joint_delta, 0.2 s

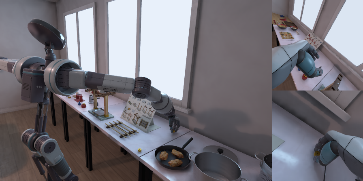R joints 95 65 -124 65 -100 19 -143, 725 -711 835, 0 0 -100, 95 -33 0, 18, tips 21 37 153, 34 75 155, 9 75 154. L joints 72 97 -65 129 40 -36 126, 616 431 1230, 58 -58 -58, -70 -71 0, 47, tips 21 -24 153, 30 -91 155, 6 -91 154. Torso joints 546. Base. Camera -675 -1155 1577, 83 50 -26, 53 -85 3

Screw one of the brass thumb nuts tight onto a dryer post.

R533536509544509525463485t502513497i499492498m500495498 L500501500501499500501499t500500500m500500500 B500500500
